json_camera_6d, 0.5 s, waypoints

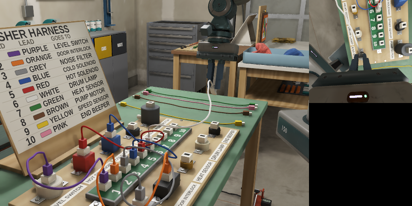R 174 -54 971, -10 99 8, -86 -13 50, 13. Base. Camera 417, 0 -95 -30
{"arm": {"position": [0.174, -0.054, 0.971], "rotation": [-0.502, 0.021, -0.864, -0.859, -0.127, 0.496], "gripper": 0.013}, "base": [0.000, 0.000, 0.000]}

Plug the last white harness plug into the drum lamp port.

{"arm": {"position": [0.146, -0.016, 0.921], "rotation": [-0.385, -0.343, -0.857, -0.885, -0.128, 0.448], "gripper": 0.000}, "base": [0.001, 0.000, 0.000]}
